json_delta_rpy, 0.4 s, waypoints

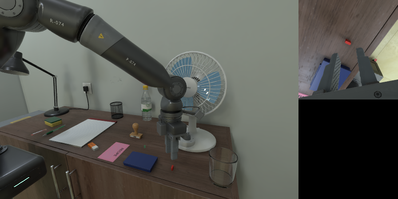R 597 358 72, 0 -1 -100, 68 -73 1, 30. Camera 723 -80 383, -40 88 -27, 91 40 -4

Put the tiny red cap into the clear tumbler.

{"arm": {"position": {"x": 2.5, "y": 1.1, "z": -28.0}, "rotation": {"roll": 0.3, "pitch": -0.3, "yaw": -24.5}, "grip": 0.22}}
